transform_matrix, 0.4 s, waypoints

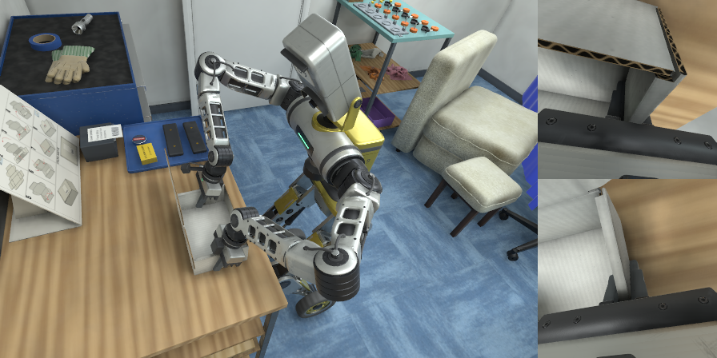R 431 -49 20, 36 0 -93, 1 -100 0, 9. L 432 191 20, 37 1 -93, -1 100 0, 9. Base. Camera 535 646 902, -31 -61 -73, -93 35 10
right matrix: 0.931 0.012 0.364 0.431 0.012 -1.000 0.001 -0.049 0.364 0.004 -0.931 0.020; gripper: 0.009
left matrix: -0.929 -0.012 0.370 0.432 -0.011 1.000 0.007 0.191 -0.370 0.002 -0.929 0.020; gripper: 0.009
base: 0.000 0.000 0.000

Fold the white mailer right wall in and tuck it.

right matrix: 0.927 0.014 0.375 0.432 0.014 -1.000 0.004 -0.049 0.375 0.001 -0.927 0.019; gripper: 0.029
left matrix: -0.926 -0.013 0.377 0.432 -0.008 1.000 0.015 0.191 -0.377 0.011 -0.926 0.020; gripper: 0.025
base: 0.000 0.000 0.001
